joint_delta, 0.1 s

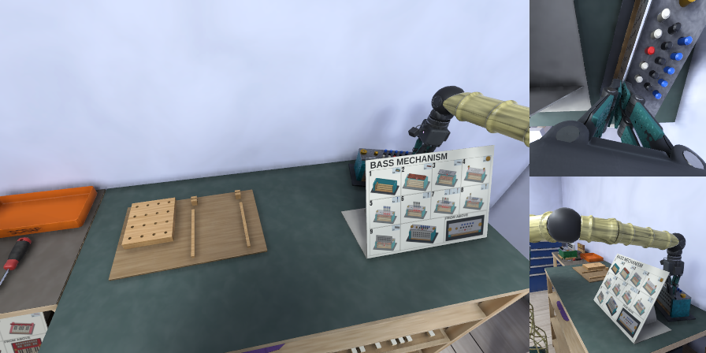R joints 104 61 65 70 -79 -80 -70, 826 -642 128, 1 0 -100, 97 -23 1, 3. Torso joints 685. Base. Head -5 41. Camera 135 -9 692, 75 -7 -65, -9 -100 0

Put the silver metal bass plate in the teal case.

R501499498501497500502515 B500500500
